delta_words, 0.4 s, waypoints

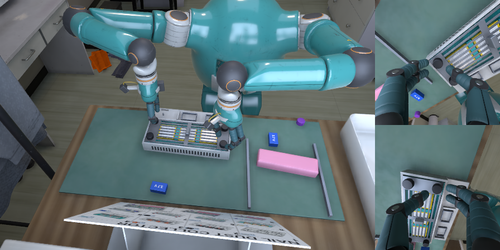R -131 629 588, 0 100 0, -8 0 100, 33, tips 0 -25 145, 12 25 146, -12 24 147. L 90 631 485, 0 100 0, -62 0 78, 33, tips 0 25 146, 12 -25 147, -12 -25 147. Base. Camera 1519, -3 76 65, 100 3 0

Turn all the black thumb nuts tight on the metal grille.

R right 1 down 20 near 2 tipaway 0 open 1t500500500i500500500m500500500 L left 3 down 19 near 1 tipaway 0 open 1t500500500i500500500m500500500 B500500500
